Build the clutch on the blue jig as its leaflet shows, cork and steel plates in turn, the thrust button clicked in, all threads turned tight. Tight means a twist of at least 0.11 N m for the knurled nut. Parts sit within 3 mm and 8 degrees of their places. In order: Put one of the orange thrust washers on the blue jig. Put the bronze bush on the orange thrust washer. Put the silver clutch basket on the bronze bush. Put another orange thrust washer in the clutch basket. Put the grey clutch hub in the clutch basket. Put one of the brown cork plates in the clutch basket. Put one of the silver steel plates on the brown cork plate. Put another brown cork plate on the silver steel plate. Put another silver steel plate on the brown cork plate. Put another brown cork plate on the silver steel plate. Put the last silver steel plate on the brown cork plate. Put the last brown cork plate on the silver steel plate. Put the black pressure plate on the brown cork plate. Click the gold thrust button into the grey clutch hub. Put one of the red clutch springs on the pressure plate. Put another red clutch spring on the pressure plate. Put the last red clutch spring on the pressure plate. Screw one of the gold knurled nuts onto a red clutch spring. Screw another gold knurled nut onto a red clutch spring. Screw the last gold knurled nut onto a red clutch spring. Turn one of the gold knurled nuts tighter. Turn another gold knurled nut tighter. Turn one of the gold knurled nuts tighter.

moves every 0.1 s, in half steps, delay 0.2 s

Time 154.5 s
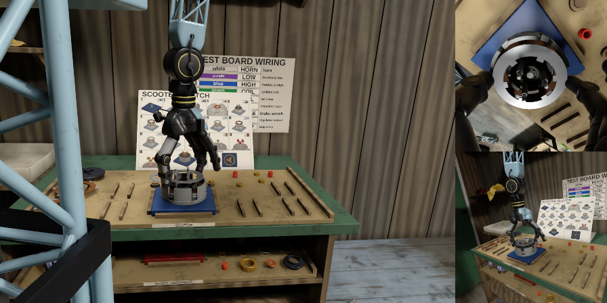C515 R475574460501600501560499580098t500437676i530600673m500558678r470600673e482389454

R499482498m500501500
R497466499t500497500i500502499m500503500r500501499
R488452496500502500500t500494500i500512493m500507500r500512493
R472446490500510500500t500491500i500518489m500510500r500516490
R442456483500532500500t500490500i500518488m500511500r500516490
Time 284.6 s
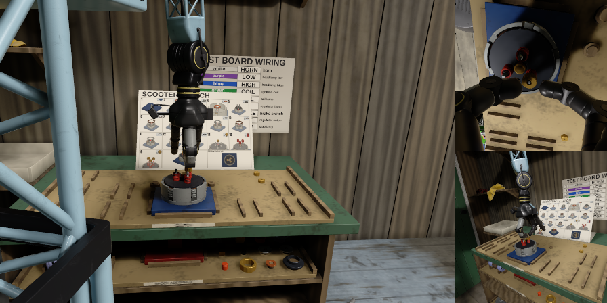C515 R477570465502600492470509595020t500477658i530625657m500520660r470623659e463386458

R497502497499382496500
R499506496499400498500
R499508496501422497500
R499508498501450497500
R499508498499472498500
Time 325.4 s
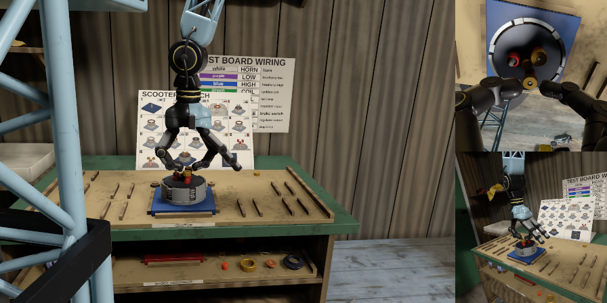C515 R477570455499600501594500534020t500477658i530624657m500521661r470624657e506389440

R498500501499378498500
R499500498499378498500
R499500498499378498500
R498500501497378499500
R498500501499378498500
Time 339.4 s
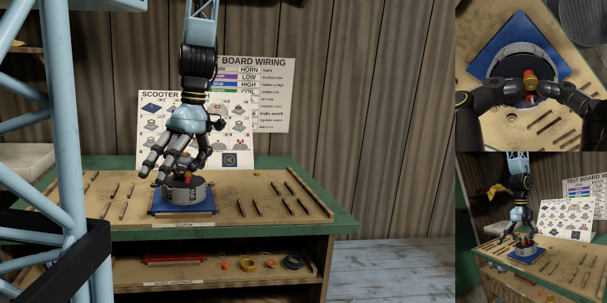C515 R477572455493599492435489425013t500480658i530613666m500517660r470613666e487387451

R497502499500600500500
R497502499500604500500i500494504r500493504
R497502499501606502500i500493504
R498502501501606502500i500493504
R496504501501606502500i500493504r500497501
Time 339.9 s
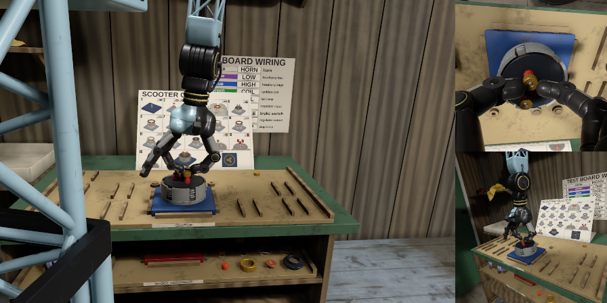C515 R477572455489599499401489496013t500480658i530603672m500517660r470602673e492387448

R496504501501606502500
R496504501501606502500r500497501e530508488
R496504501501606502500r500496501e532510488
R496504501501606502500e532512488
R497502503501606502500e537516484
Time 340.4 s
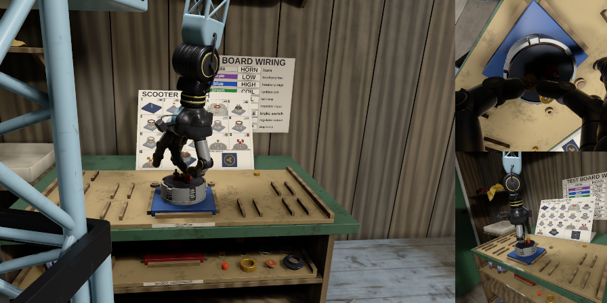C515 R477572455493599509438489578013t500480658i530595676m500517660r470598675e498388445

R499502503501606502500
R499504503501606502500e541522483
R499504503500606500500e542524482
R499502503500606500500
R499502503501606502500
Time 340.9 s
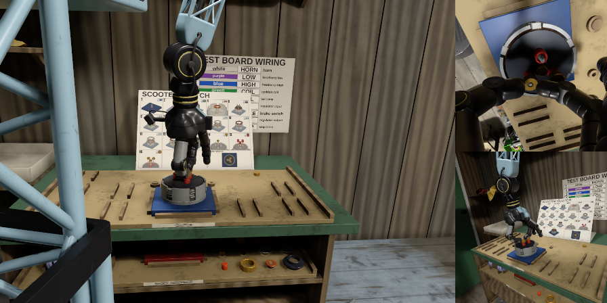C515 R477572455503599511526489596013t500480658i530595676m500517661r470594676e506391442

R499502503503606501500e548532478
R501502502502606499500e549536477
R501502502500598500500
R501502502500582500500
R501502502502558499500e527522485
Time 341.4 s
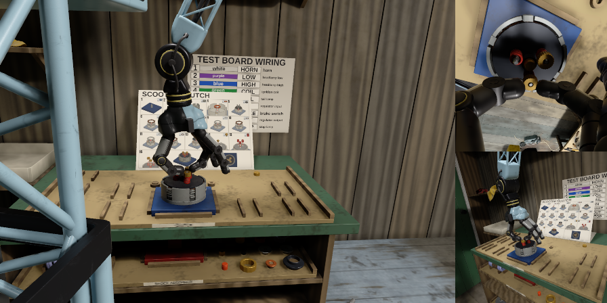C515 R477572455511599504592488537013t500480658i530595676m500516661r470594676e516397437

R501502502502534499500
R501502502501518502500
hold
hold
hold
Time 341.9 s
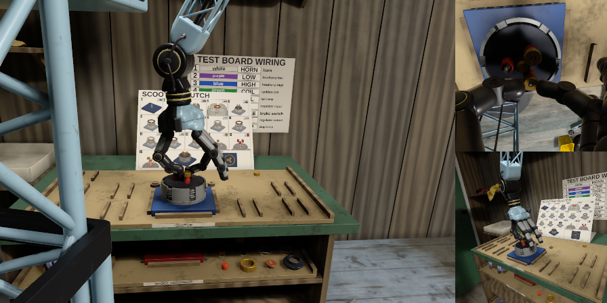C515 R477572455511599500599489500013t500480658i530595676m500517661r470594676e521401433

Re483492512
Re462480525
Re451474531
Re449476531
Re451478529
Re449480529
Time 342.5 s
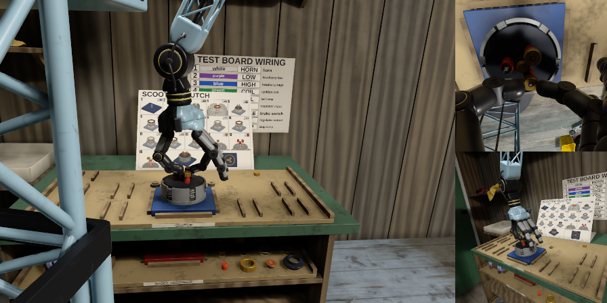C515 R477572455511599500599489500013t500480658i530595676m500517661r470594676e516398437

Re448482528
Re448484528
Re449486525
Re449488525
Rt500508496m500487493e460490519
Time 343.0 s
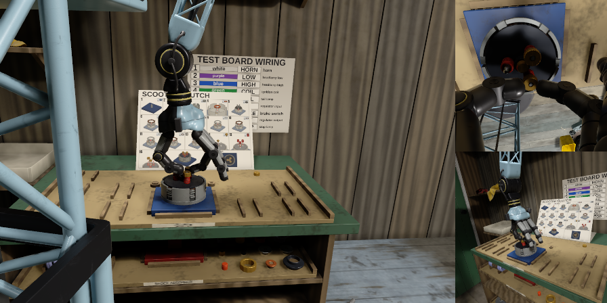C515 R477572455511599500599489500013t500480658i530595676m500516661r470594676e504392444

R501500502t500500501m500499500
Rt500499500m500501500
R501498502t500499500
R501490502t500498500m500502500
R501478504i500502499m500502500r500502499
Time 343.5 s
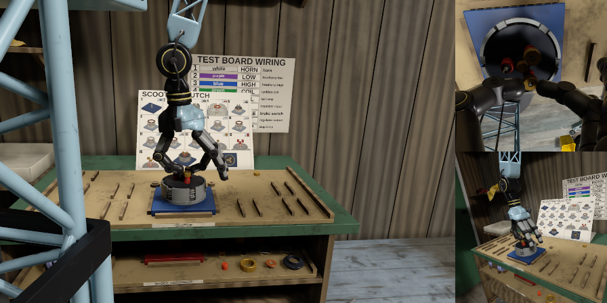C515 R477572455511599500599489500013t500480658i530595676m500516661r470594676e496390447

R511470513500488500500t500495500i500507497m500506500r500507497
R526470534500466500500t500493500i500517491m500508500r500518490
R540482550499444503500t500494500i500521487r500518490
R547496560499426503500i500518487r500516490
R550506564499416503500t500499500i500513490r500512492
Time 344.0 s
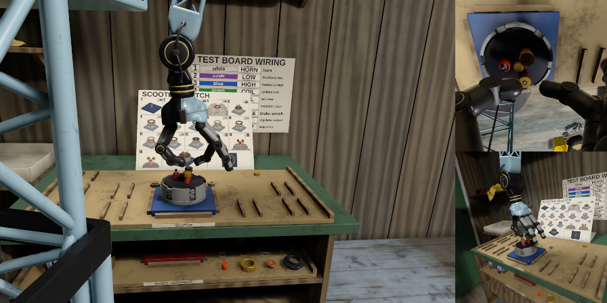C515 R479567457511599501599489505020t500477658i530599675m500520661r470598674e491384447

R553510565499414503500i500509493m500500499r500510492
R551512565498414501500r500507494
R550516564498416501500i500502498r500504496
R550516564498416501500r500503498
R552516563498416501500i500502498
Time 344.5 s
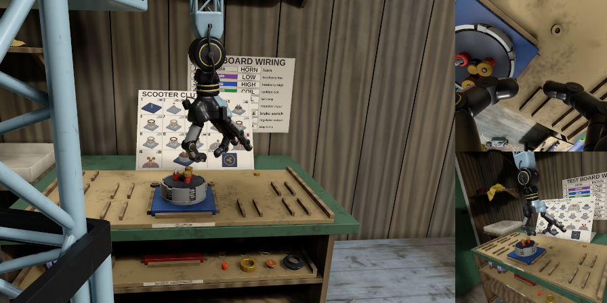C515 R493568474505600506568492573030t500472658i530624658m500525660r470622659e479384453

R552514563498414501500i500503497
R551514565498414501500
R551516565498416501500e527542506
R551516565499416498500
R548516564499416498500i500504496
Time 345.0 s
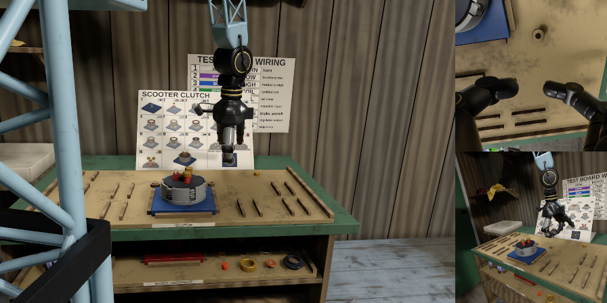C515 R505572490499600505498495600030t500472658i530622659m500525660r470625657e483393455

R548514564499416498500
R552514563499416498500
R549516566499416496500
R548518562499418496500
R542520558501422496500
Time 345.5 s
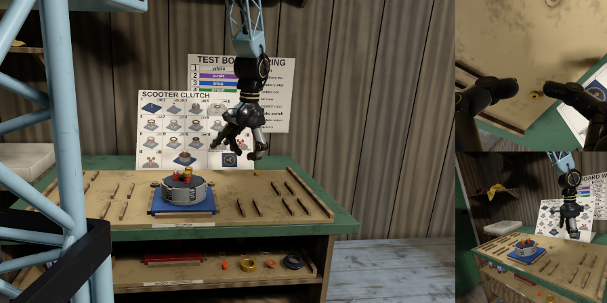C515 R518576506498600501429497571030t500472658i530622659m500525660r470625657e492405456

R538520544501440497500
R522518529502464499500
R509514516502482499500
R502508508501492497500
R501504504501496497500
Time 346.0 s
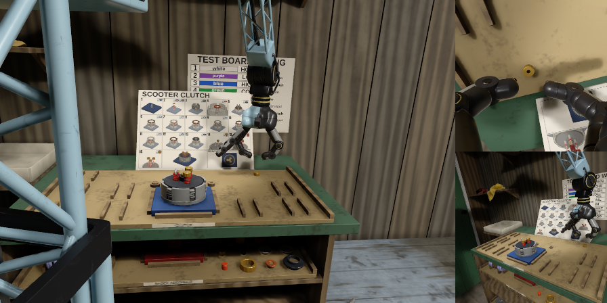C515 R529581518499600499402499519030t500472658i530622659m500525660r470625657e500419455

R501502502
R500502500
hold
hold
hold
R500514500
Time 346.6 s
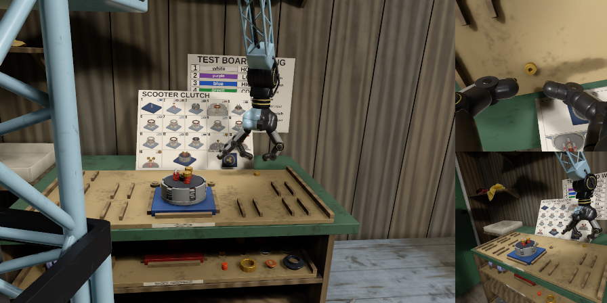C515 R529582520500600500401500515030t500472658i530622659m500525660r470625657e500421455

R500530500e496526506
R500546500e498542507
R501546502e501542504
R501542497e503540503
R502530499e503528501
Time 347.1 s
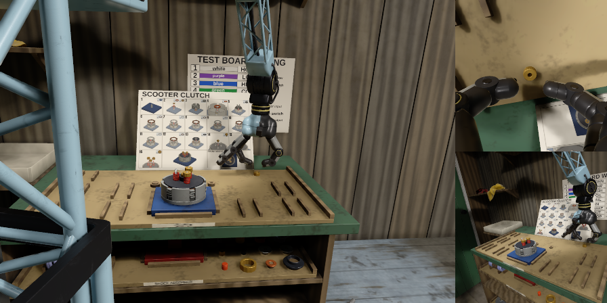C515 R529589520500600499401500515030t500472658i530622659m500525660r470625657e499426456

R500516500501498502500e498514501
Re502506499
R500500500500500500500
hold
hold
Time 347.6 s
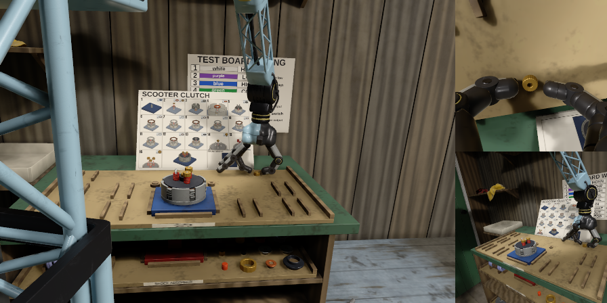C515 R529594520499600500401499514030t500472658i530622659m500525660r470625657e500432456

Rt500502500i500503498m500499500
Rt500505500m500495500
hold
Rt500504500m500495500
Rt500503500m500495500
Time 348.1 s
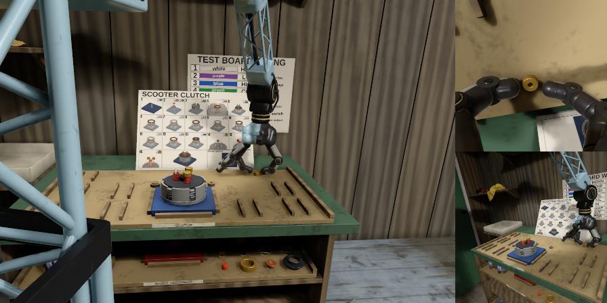C515 R529594520500600499401500515025t500475658i530624658m500523660r470625657e500432456

Rt500503500m500495500
Rt500503499m500495500
Rt500504499m500495500
Rt500504499m500500501
Rt500500499m500498499
Rt500501498i500495504m500495497r500497502
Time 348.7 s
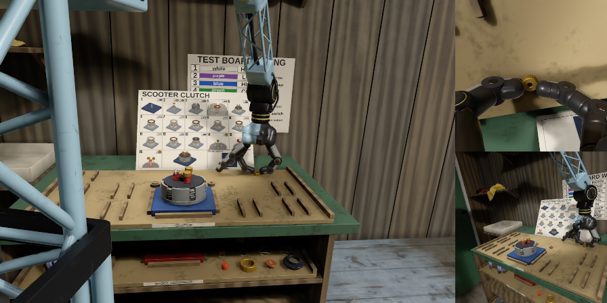C515 R529594520500600499401500515013t500479658i530625657m500516660r470625657e500432456

Ri500493506r500494505
R499498498t500503499i500493506m500494497r500493506
R499486498i500492506m500495498r500492506
R499470498i500492506r500492506
R491450492500494500500i500492506m500494498r500492506
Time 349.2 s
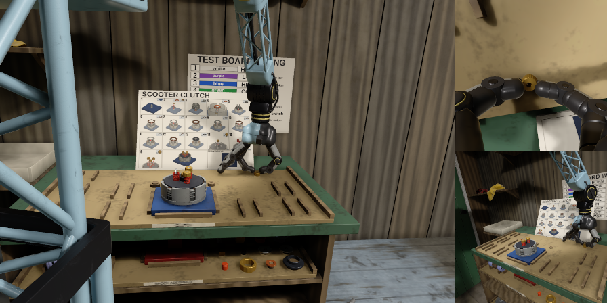C515 R529594520500600499401500515012t500479658i530618662m500515659r470619662e500432456

R481438479500484500500t500505498i500492505m500493497r500492505
R462436460500462500500i500492505r500492505
R445440442500442500500i500492505r500492505
R431448430500430500500i500492505r500492505
R427456425498428501500
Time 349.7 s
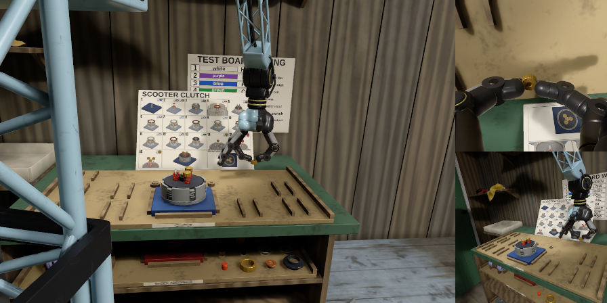C515 R524580514500600500400500496012t500480658i530606671m500515660r470606670e500417454

R424464422498428501500
R426468421498428501500
R423468420498428501500
R423468420498426501500
R424468422498426501500
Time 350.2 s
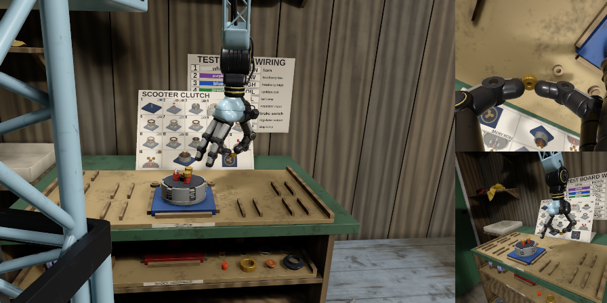C515 R505570495501600500422501437012t500480658i530599675m500515660r470600675e498396449

R426468421498428501500
R426468421498428501500
R423468420498428501500
R421476421498428501500
R426486423498432501500
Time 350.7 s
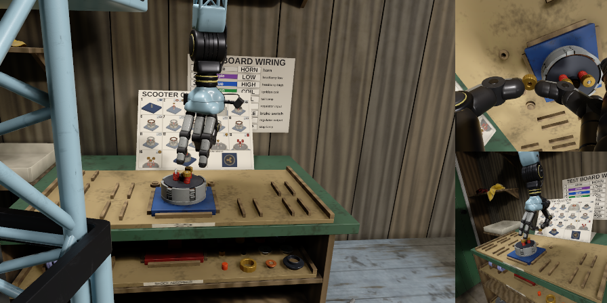C515 R486562475501600501477501403012t500480658i530599675m500515660r470600675e488381447

R440508438498446501500
R455528454498460501500
R474536473498476501500
R490532489
R499520498e468524519
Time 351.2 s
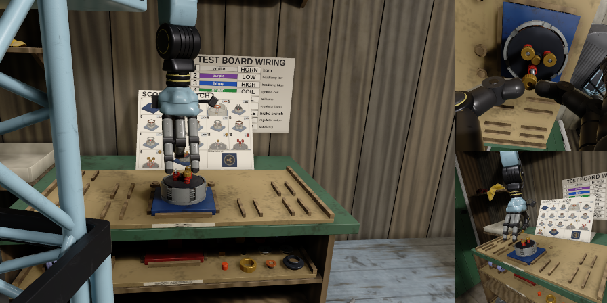C515 R470563460500600500526500403012t500480658i530599675m500515660r470600675e465377453

R500514500e475516513
Re483508506
R500502500e494504502
R502500499e498500501
hold
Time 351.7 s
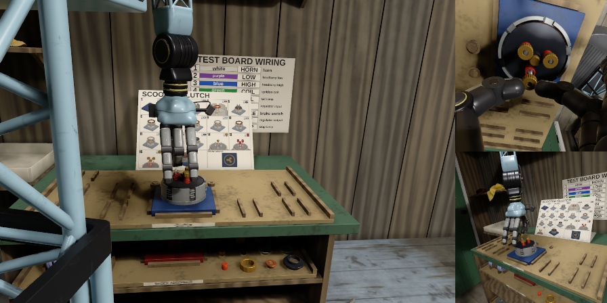C515 R469567459500600500527500404012t500480658i530599675m500515660r470600675e457382457

hold
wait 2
R500502500
R500506500
R499510498
R499510498
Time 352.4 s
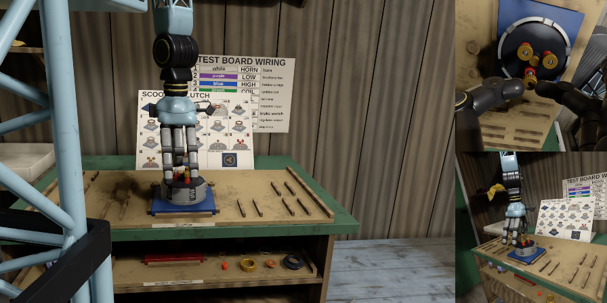C515 R469567459500600500527500404012t500480658i530599675m500515660r470600675e457382458

R500510500
R500508500
R502508499
R500508500
R500506500e501506504
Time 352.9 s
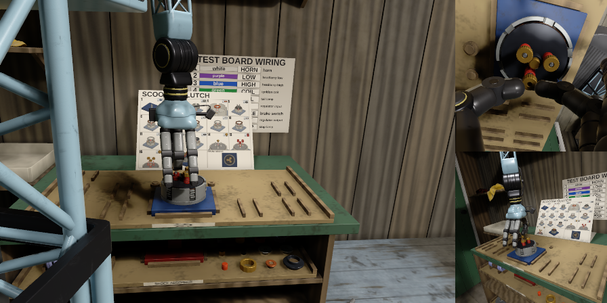C515 R469570459500600500527500404012t500480658i530599675m500515660r470600675e455385459

Re501502502
R500500500
hold
hold
hold
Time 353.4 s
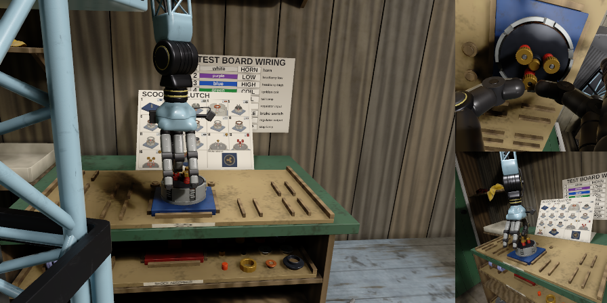C515 R469571459500600500527500404012t500480658i530599675m500515660r470600675e455386460

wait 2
R498500501500520500500
R498502501500544500500t500505497i500499500m500492496r500499500
R498502501500572500500
R496502501500594500500i500499500r500499500
R497502503500612500500i500497501r500497501
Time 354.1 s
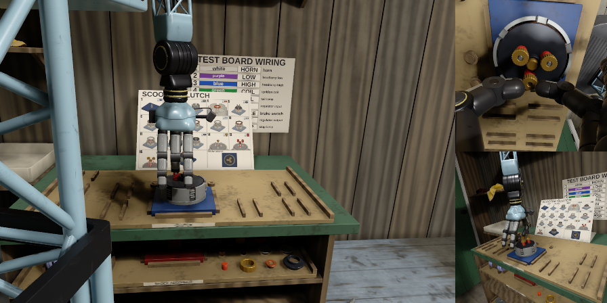C515 R469571459500600500508500400012t500480658i530598675m500515660r470599675e457386460

R497502503500620500500
R499502503500624500500
R499502504500624500500
R499502504501624502500
R499502504501624502500
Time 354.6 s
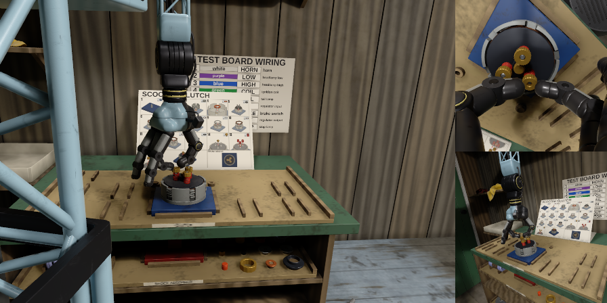C515 R469571459501600500426500432012t500480658i530596676m500515660r470596676e462386458

R501502504501624502500
R501502504500622500500
R501502504500622500500
R503502503501624502500
R503502501501624502500
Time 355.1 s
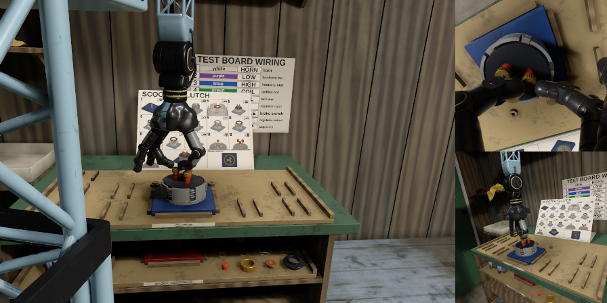C515 R469571460501600500410501544012t500480658i530595676m500515660r470596676e467386457

R503502501501624502500
R502502499500624500500
R502502499500624500500e535504491
R502502499501624502500
R501502497501632502500
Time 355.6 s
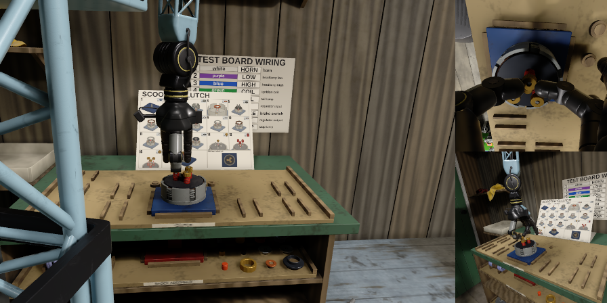C515 R470571460500600500498500600012t500479658i530595676m500515660r470596676e472386456

R501502497500630500500
R501502497500624500500
R499500498500624500500
R499500498501622502500
R499500498501614502500
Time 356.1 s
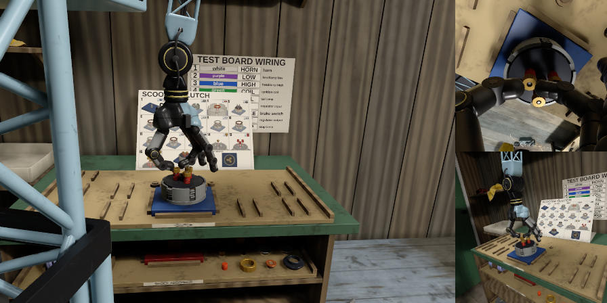C515 R470571459500600500589500546012t500480658i530595676m500515660r470596676e484387452

R499500498502608499500e601532456
R499500498500602500500
R497500499501598502500
R497502499501598502500e568534463
R497500499502596499500
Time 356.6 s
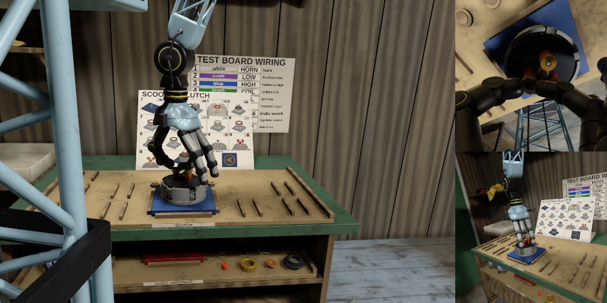C515 R470571459500600499587499452012t500480658i530595676m500515660r470596676e506393442

R498500501502594499500
R498502501500594500500
R498502501501594502500e551536469
R498502501501594502500
R498502501503594501500
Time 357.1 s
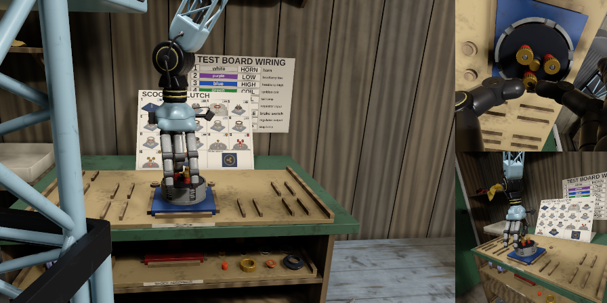C515 R469571459501600499521499402012t500480658i530595676m500515660r470596676e520401434

R499502503500596500500
R499502503500592500500e537538473
R499502503500584500500
R499502503502568499500
R499502503500544500500
